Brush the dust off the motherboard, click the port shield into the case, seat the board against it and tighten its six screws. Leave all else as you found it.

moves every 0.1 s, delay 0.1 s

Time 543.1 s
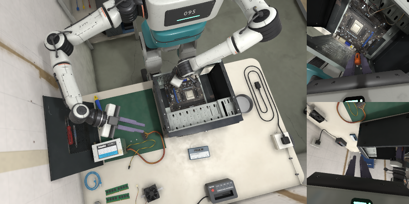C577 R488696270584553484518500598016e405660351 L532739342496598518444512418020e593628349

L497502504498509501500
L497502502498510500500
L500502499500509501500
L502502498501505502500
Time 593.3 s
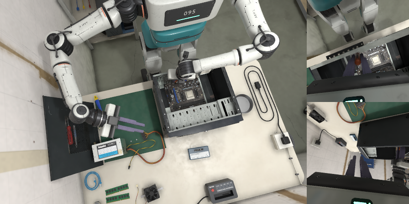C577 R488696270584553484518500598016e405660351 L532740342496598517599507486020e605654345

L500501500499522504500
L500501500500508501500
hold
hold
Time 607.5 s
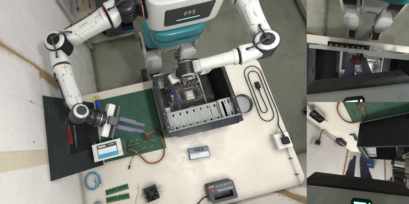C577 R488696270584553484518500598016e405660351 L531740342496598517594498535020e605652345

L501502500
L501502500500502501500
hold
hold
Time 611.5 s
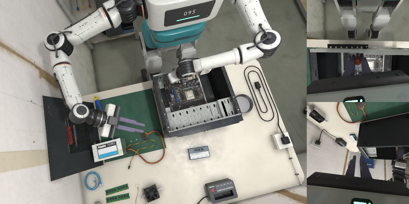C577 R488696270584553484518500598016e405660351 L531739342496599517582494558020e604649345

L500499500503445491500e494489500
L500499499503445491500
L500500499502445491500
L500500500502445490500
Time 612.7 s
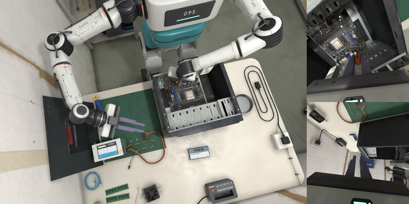C577 R488696270584553485518500598016e405660351 L531739342495598517400496497020e595632348

L500500499502445490500
L501501500502445491500
L500501501502449492500
L500500500502468495500e493494503
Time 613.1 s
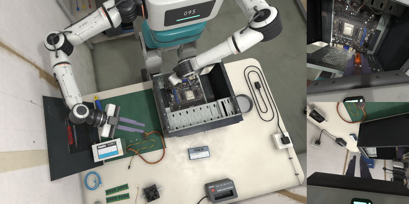C577 R488696270584553484518500598016e405659351 L532739342495599516443511419020e589625350

L500499500501489498500
hold
L500500500
hold
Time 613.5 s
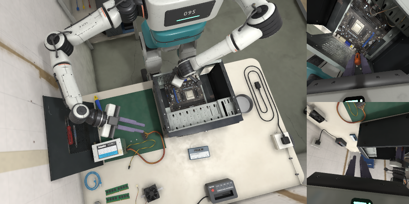C577 R488696270584553485518500598016e405660351 L532739342495598517451512414020e589624350

L500502500
L501503500
L503502501
L503502503
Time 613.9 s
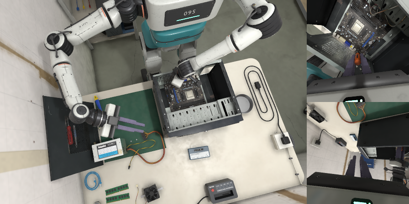C577 R488696270584553484518500598016e405660351 L532740342495598517451512414020e589625350

L499502500500501499500
L495502497
L500502498
L505502501
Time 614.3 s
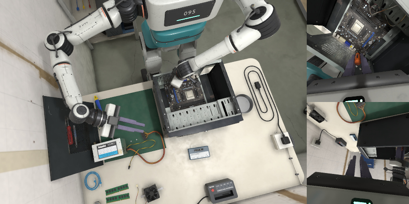C577 R488696270584553484518500598016e405660351 L531740342496598518450514414020e588625350

L502502502e505502499
L495502502e500506497
L496500500500501499500e501507497
L500500499e508506498
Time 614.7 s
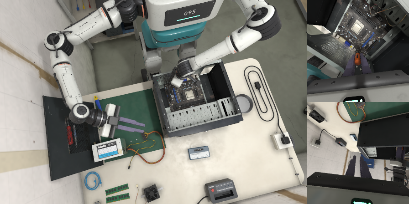C577 R488696270584553484518500598016e405659351 L531740342497599516450513414020e589627349

L502500499
hold
hold
hold
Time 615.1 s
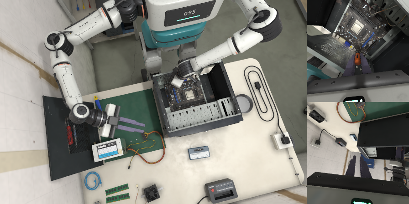C577 R488696270584553484518500598016e405660351 L532740342496599517450512414020e591628349

L500501500499517503500
L500502500499532506500
L500502500499523504500
L500502500499509502500
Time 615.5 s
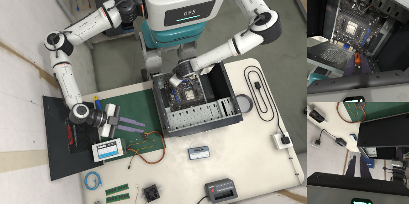C577 R488696270583553484518500598016e405660351 L531740342496598517427508432020e593630348

hold
hold
L500502500499517503500
L500502500498532506500
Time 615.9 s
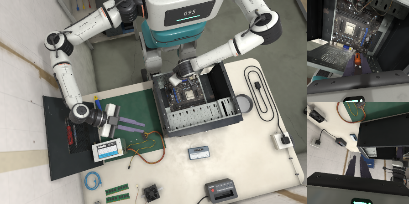C577 R488696270584553484518500598016e405660351 L531740342496599517420507441020e594631348

L500502500499524505500
L500502500500510502500
hold
hold
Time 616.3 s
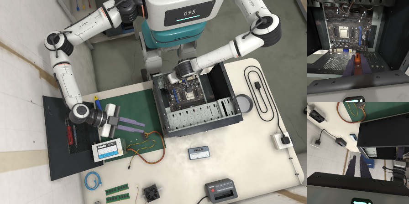C577 R488696270584553484518500598016e405660351 L531740342496598517410504457020e595633347

L501502500499511502500
L501502500499517504500
L501502500499513503500
hold
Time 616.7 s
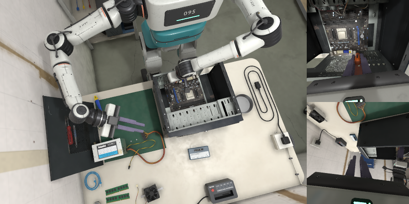C577 R488696270584553484518500598016e405660351 L531740342495599516405501469020e596634347

hold
L500502499
L500502499500502500500
L500501499500493499500
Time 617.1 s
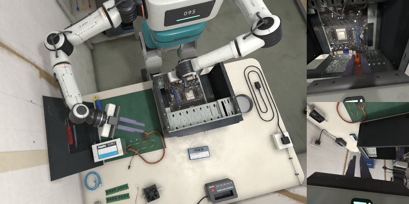C577 R488696270584553484518500598016e405660351 L531740342496599517405501469020e596634347

L501501499501484498500
L500499499501486498500
L500497500500493498500
L500496500500496499500
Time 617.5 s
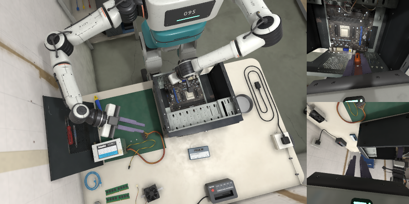C577 R488696270584553485518500598016e405660351 L531740342495598517413504451020e595632347

L500495500500497499500
hold
L500495499
hold
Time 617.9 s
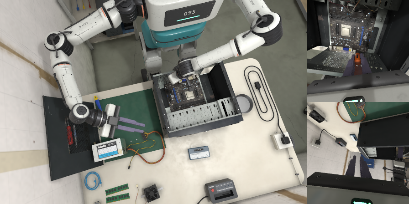C577 R488696270584553485518500598016e405660351 L531740342496599516415505448020e595632348

hold
L500497500500496499500
L500497500500492499500
L500497500500494499500
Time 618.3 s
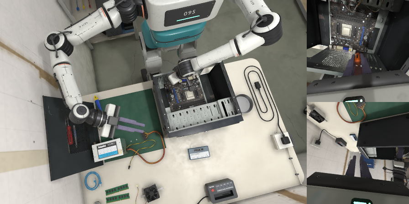C577 R488696270584553485518500598016e405660351 L531740342495599516419506442020e595631348

hold
hold
hold
L501497499501496499500
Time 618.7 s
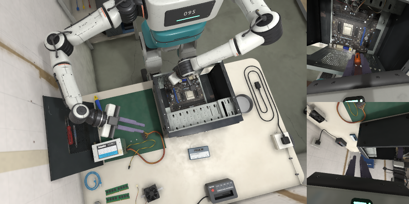C577 R488696270584553485518500598016e405660351 L531739342496599516420506440020e594631348

L501497499501492499500
L501497500500494499500
hold
L500501501
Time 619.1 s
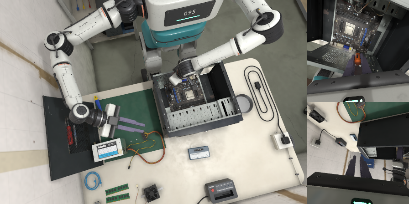C577 R488696270584553484518500598016e405660351 L532739342495599516425507435020e594630348

hold
hold
hold
L498481496501485498500
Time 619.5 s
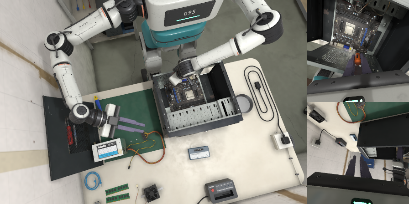C577 R488696270584553484518500598016e405660351 L532739342496599516424507435020e594630348

L494465492501470495500
L479472491501465494500
L466491494501466494500
L472507497501466494500
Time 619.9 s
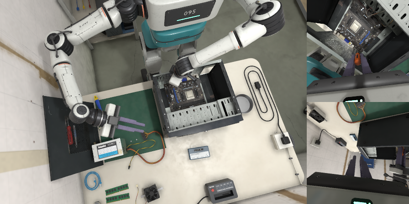C577 R488696270583553484518500598016e405660351 L523729339496599516465513407020e586623351

L487516500500468495500e481505499
L497519502500480497500e494511495
L500519503500493499500e500515493
L499514502e503514494
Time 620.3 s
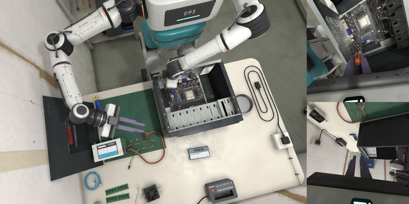C577 R488696270584553484518500598016e405659351 L520737340496599515496515401020e581627349

L499506501e504510496
L500501500e502503499
Le501500500
hold
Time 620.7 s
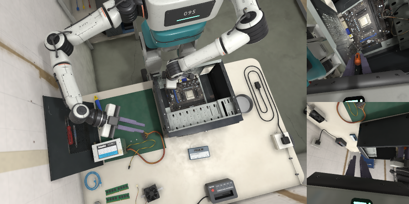C577 R488696270584553484518500598016e405660351 L519738340496599515495515401020e581629348

hold
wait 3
L501481495500497500500
L503466488499494499500
L507473474497493498500
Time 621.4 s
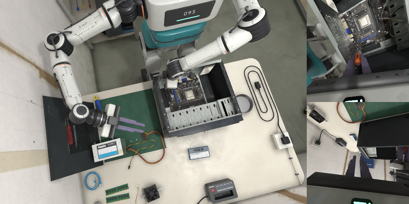C577 R488696270584553485518500598016e405660351 L520731337496599514500514401020e583625350

L510489461496493498500
L511498453494493498500
L512500452493493497500
L512501454493493497500
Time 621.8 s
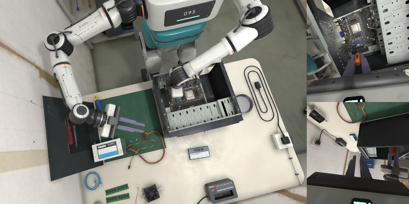C577 R488696270583553484518500598016e405660351 L525728318499600506511506401020e583626349

L510503459494493498500
L506510475496493499500
L502516490497494500500
L500519498498496500500e501513495
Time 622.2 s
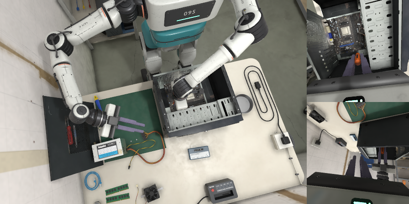C577 R488696270583553484518500598016e405660351 L528732306500600500521500402020e581631348

L500519500e504517494
L500513500
L500506500
hold
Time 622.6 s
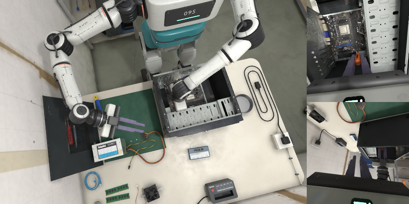C577 R488696270584553484518500598016e405659351 L528738306500600499523499403020e582636346

hold
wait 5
L502500498
L504501497
L504502498
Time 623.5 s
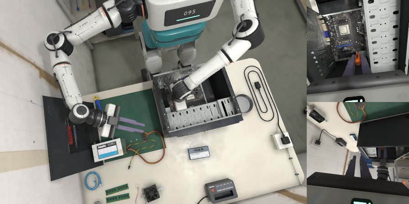C577 R488696270584553484518500598016e405659351 L528738306500600499523499403020e582636346

L501503500
hold
L499500501
L499500501
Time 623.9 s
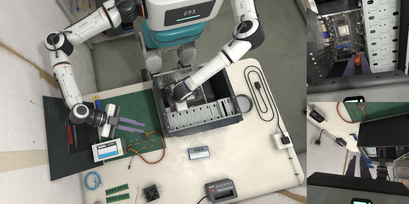C577 R488696270584553484518500598016e405659351 L529739306500600499523499403020e582636346

L498500501
L498500501
L498500501
L498500501501500501500
